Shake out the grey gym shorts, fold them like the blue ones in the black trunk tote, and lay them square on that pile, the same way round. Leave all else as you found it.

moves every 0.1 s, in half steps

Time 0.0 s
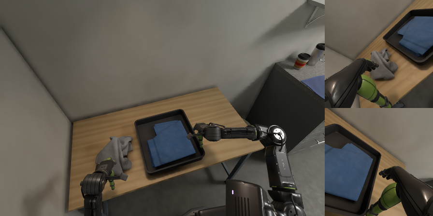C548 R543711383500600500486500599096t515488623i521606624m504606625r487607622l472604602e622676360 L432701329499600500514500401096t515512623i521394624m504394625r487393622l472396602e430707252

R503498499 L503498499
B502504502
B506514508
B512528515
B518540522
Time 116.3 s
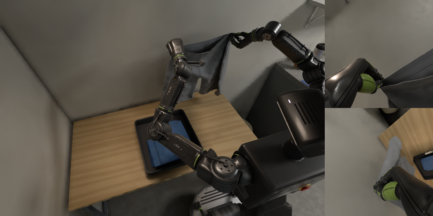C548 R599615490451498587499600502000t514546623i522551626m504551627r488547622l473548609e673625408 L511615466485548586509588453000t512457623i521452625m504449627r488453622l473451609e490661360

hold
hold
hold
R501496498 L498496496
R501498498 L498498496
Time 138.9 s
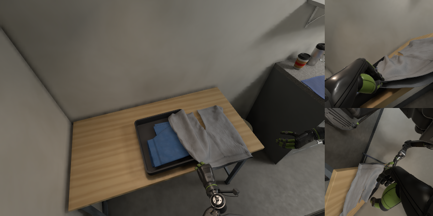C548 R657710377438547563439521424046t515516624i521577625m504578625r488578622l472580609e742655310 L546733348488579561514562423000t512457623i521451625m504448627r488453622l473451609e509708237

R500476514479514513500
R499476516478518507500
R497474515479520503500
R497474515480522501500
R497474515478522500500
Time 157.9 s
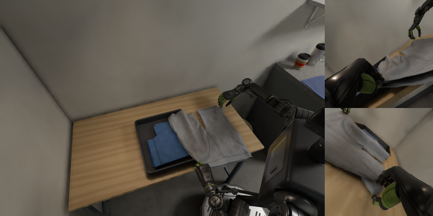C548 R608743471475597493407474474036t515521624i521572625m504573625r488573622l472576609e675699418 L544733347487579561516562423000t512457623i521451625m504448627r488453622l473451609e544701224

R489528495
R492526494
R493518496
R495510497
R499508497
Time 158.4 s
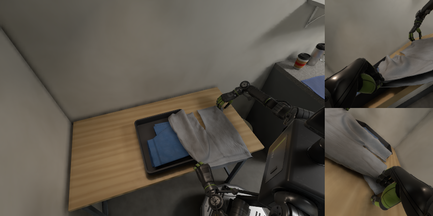C548 R606748470475597493407474474036t516521624i521572625m504573625r488573622l472576609e672701418 L544733347487579561515562423000t512457623i521451625m504448627r488453622l473451609e544701224

hold
Rt499500501
Rt499499501
hold
R498508496t499504500i500496500m500496500r500495500l500495500
hold
R496510495i500496500m500496500r500495500l500495500
R496510495499498502500t500503500i500496500m500496500r500495500l500495500
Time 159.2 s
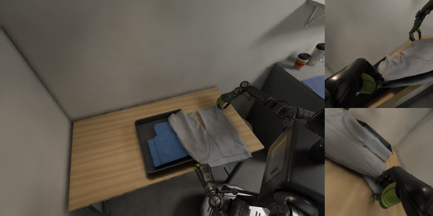C548 R606748470475597493407474474028t515525624i521568625m504569625r488568622l472571609e672701418 L544733347487579561515562423000t512457623i521451625m504448627r488453622l473451609e544701224

R495512494t500503500i500496500m500496500r500495500l500495500
R493512496i500495500m500496500r500495500l500495500
R493514496i500495500m500496500r500495500l500495500
R496514495t500501501i500495500m500496500r500495500l500495500
R496516495t499501501i500495500m500496500r500495500l500494500
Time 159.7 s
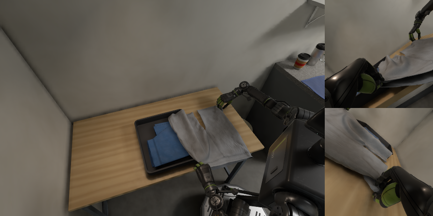C548 R605749470475597493407474474017t515531623i521562625m504563625r488561622l472563609e671701418 L544733347487579561515562423000t512457623i521451625m504448627r488453622l473451609e544701224

R496516495t500495501i500495500m500496500r500495500l501494500
R495516494i500494500m500496500r500495500l501494500
R495518494i500494499m500496500r500495500l500494500
R496518495498498499500i500494500m500496501r500495500l500495500
Rt499493502i500494500m500496501r500495500l500494500
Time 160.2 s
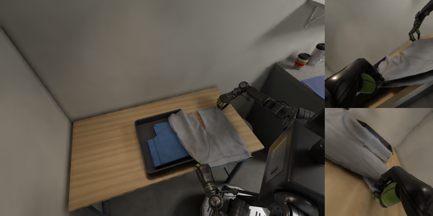C548 R604749470475597493407474473008t516533622i521555626m504557625r488553622l472554609e670701418 L544733346487578561515562423000t512457623i521451625m504448627r488453622l473451609e544701224

R501518496i500494500m500495500r500495500l500495500
Ri500493498m500494499r500496500
Rm500494499
Rm500495500
Rt500503500i499496498m500499499
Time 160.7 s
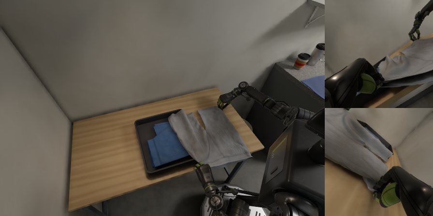C548 R604749470475597493407474473001t516533622i522548625m504550625r488548622l472549609e670701418 L544733346487578561515562423000t512457623i521451625m504448627r488453622l473451609e544701224

Rt502521493i498487494m501494496
Rt504535483i497479489m501490493
Rt505538480i497476487m501488493
Ri497474486
Rt505537480m503488494
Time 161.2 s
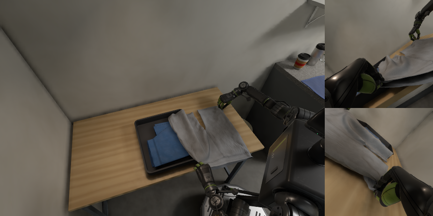C548 R605750470475597493407474473000t516537622i522550626m506550625r488547622l472549609e670701418 L544733347487578561515562423000t512457623i521451625m504448627r488453622l473451609e544701224

Ri496473485m499486493
Rt505538479
Rm503486493
R501514496m501485492
R504510498499500502500t505538479
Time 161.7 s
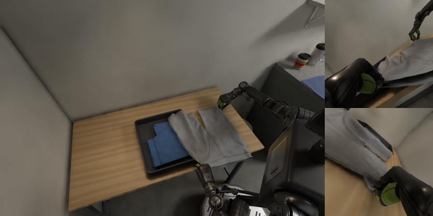C548 R604750470475597493407474473000t516537622i522551626m503549626r488547622l472549609e670701418 L544733347487578561515562423000t512457623i521451625m504448627r488453622l473451609e544701224

R508504503498500503500
R513498506497500505500m502485492
R517490511497502508500t505538478
R517482511499502509500
R515478510499500509500
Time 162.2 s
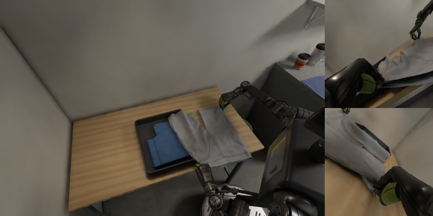C548 R607749472470595491409469474000t516538622i522551626m504549627r488547622l472549609e671701418 L544733347487579560516562423000t512457623i521451625m504448627r488453622l473451609e544701224

R513476509497500508500
R512476508497500508500
R509474508498500506500
R507474507499500504500
R507476507499500504500
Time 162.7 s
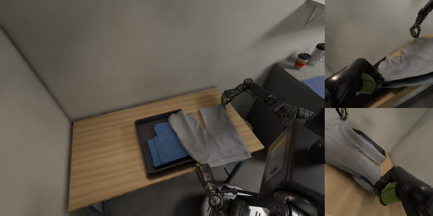C548 R610742475463592489411462475000t516538622i522551626m505549627r488547622l472549609e671699420 L544733347487579561516562423000t512457623i521451625m504448627r488453622l473451609e544701224

R507474507
R505472506499500502500
R503472507498500503500
R503474507499500504500
R503474507
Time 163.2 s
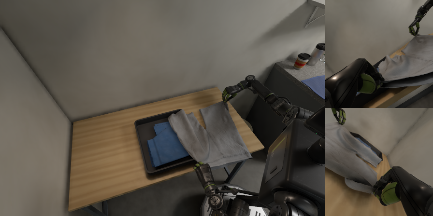C548 R611736477461591488412459475000t516538622i522551626m505549627r488547622l472549609e671697422 L544733347487579561516562423000t512457623i521451625m504448627r488453622l473451609e544701224

R502478504499500502500
R500484500
R498490499m501485491
R498494499502500501500
Rt505539478
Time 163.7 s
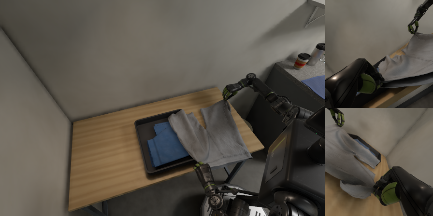C548 R611732478459591488413458475000t517538622i522551626m504547626r488547622l472549609e671696423 L544733347487579561516562423000t512457623i521451625m504448627r488453622l473451609e544701224

hold
hold
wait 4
R501500498
R502506501501500498500
R501514503
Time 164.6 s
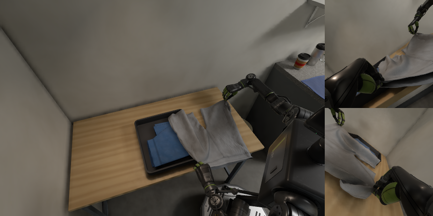C548 R611733478460591488413458475000t517539623i522552626m504547625r488547622l472549609e671696423 L544733347487579561516562423000t512457623i521451625m504448627r488453622l473451609e544701224

R499518502501500496500
R499522502502500494500
R501522503
R499520502502500497500
R498518499502500494500
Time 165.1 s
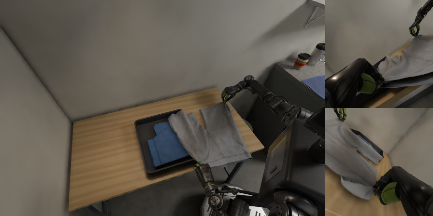C548 R611740480463592489411462475000t517539623i522552626m504546625r488547622l472549609e668696424 L544733347487579561516562423000t512457623i521451625m504448627r488453622l473451609e544701224

R495520497
R491518496502500497500
R487518494502500497500
R486516493502500497500
R487512494
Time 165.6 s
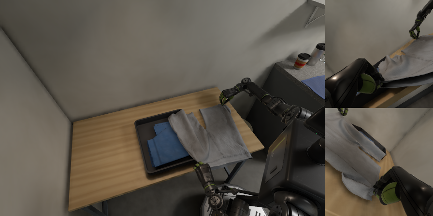C548 R608746479467594491410465474000t517539623i522552626m504546625r488547622l472549609e665698423 L544733347487579561516562423000t512457623i521451625m504448627r488453622l473451609e544701224

R491506496501500498500
hold
hold
hold
Rt504534481i496475487m501492494r499502500l500502500
Rt501514493i498494496m500507499r499508500l498511501
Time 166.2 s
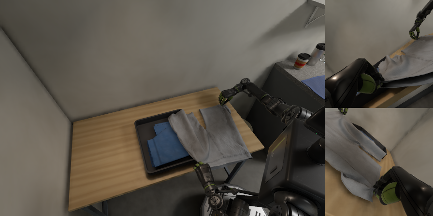C548 R607746479467594491410466474000t517539623i522552626m505547625r487548622l472550609e665698423 L544733347487579561516562423000t512457623i521451625m504448627r488453622l473451609e544701224

Rt498489501i499515500m499525503r499519501l499523501
Rt498479502i499522499m499525500r500522500l500524500
Rt498474503i500524499m499520499r501515500
Rt499485501i500513499m500509498r501510499l502508499
Rt500496500i500504500r501506500l501504499
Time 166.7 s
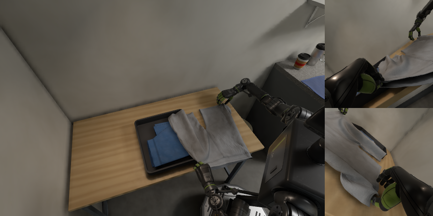C548 R607746479467594491410466474043t515517624i521576625m504575625r487572622l472576610e665698423 L544733347487579561516562423000t512457623i521451625m504448627r488453622l473451609e544701224

Rr500505500
hold
Ri500499500
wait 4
R499494497
R501488498
R504476501
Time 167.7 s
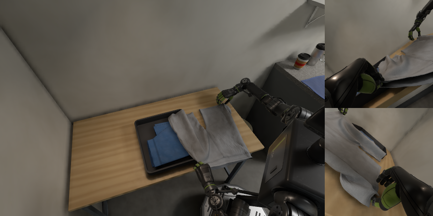C548 R607746479467594491410466474042t515518624i521575625m504575625r487576622l472578609e665698423 L544733347487579561516562423000t512457623i521451625m504448627r488453622l473451609e544701224

R507466500e518486505
R512462501
R514464500
R518468502
R518474502498502499500
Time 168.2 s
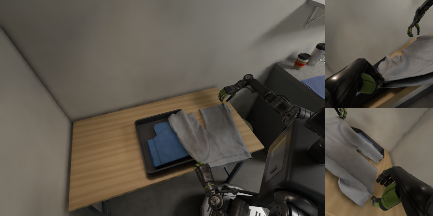C548 R611737480467594491410466474042t515518624i521575625m504575625r487576622l472578609e670695424 L544733347487579561516562423000t512457623i521451625m504448627r488453622l473451609e544701224

R522478503
R528480502500504500500
R533482501
R539486500500504500500
R536490500
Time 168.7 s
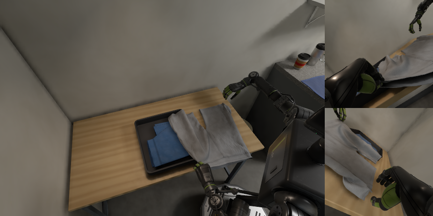C548 R617733481467594491409466477042t515518624i521575625m504575625r487576622l472578609e675692423 L544733347487579561516562423000t512457623i521451625m504448627r488453622l473451609e544701224

R524494500
R513496499
hold
hold
hold
R500500493t500503500i500499500r500499500l500499500
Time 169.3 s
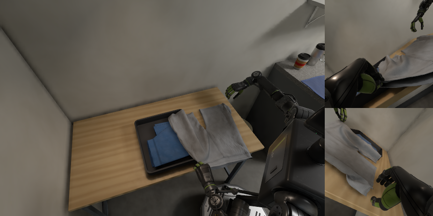C548 R622732481467594491409466477042t515518624i521575625m504575625r487576622l472578609e677692423 L544733347487579561516562423000t512457623i521451625m504448627r488453622l473451609e544701224

R502504487499500502500t501509499i500496500m500498500
R500510478t500504500i500499500m500499500
R501514474501498503500t500499500
R500518471
R499520473501498503500
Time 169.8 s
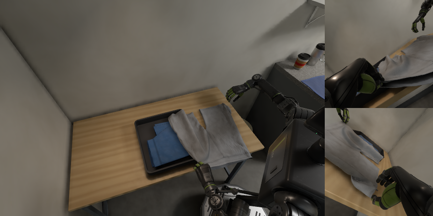C548 R622736476466593491410464477038t515521624i521574625m504574625r487575622l472577609e680695418 L544733347487579561516562423000t512457623i521451625m504448627r488453622l473451609e544701224

R497522476501498503500
R495522479501498503500
R494522484499498502500
R495524487499498502500
R493526488
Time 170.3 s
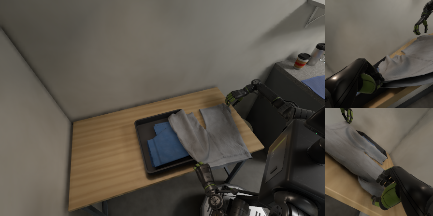C548 R621742471464593490411462475039t515520624i521574625m504574625r487575622l472577609e679699415 L544733347487579561516562423000t512457623i521451625m504448627r488453622l473451609e544701224

R492526490
R493520493
R496512495
R498504496
hold
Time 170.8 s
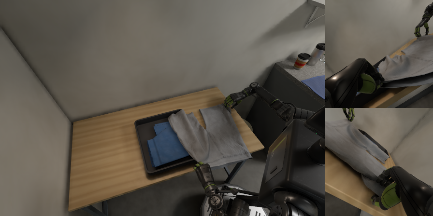C548 R620747470464593490411462475038t515520624i521574625m504574625r487575622l472577609e678701414 L544733347487579561515562423000t512457623i521451625m504448627r488453622l473451609e544701224

Rt500499500
hold
Rt500503500i500496500m500496500r500494500l500494500
R497502498
R495502497i500496500m500496500r500494500l500494500
R492502497t500503500i500496500m500496500r500494500l500495500
R492504497i500496500m500496500r500494500l500495500
